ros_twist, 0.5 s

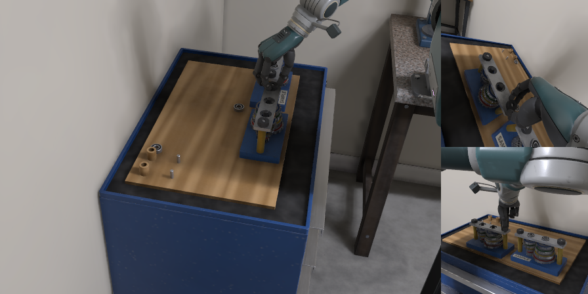R 420 -203 123, 2 2 -100, 82 57 3, 19, tips 15 30 124, 24 64 125, 6 64 125, -10 43 56, -22 42 51. Base. Camera 333 950 831, 14 -77 -62, -98 -21 3

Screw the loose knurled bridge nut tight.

twist: {linear: {x: -0.001, y: 0.001, z: 0.002}, angular: {x: 0.00, y: 0.00, z: -1.60}}
gripper: {position: 0.004}
thumb: {thumb_x: 0.000, thumb_y: 0.000, thumb_z: 0.000}
index: {index_x: 0.000, index_y: 0.000, index_z: 0.000}
middle: {middle_x: 0.000, middle_y: 0.000, middle_z: 0.000}
ring: {ring_x: 0.000, ring_y: 0.000, ring_z: 0.000}
little: {little_x: 0.000, little_y: 0.000, little_z: 0.000}
cmd_vel: {linear: {x: 0.000, y: 0.000}, angular: {z: 0.000}}
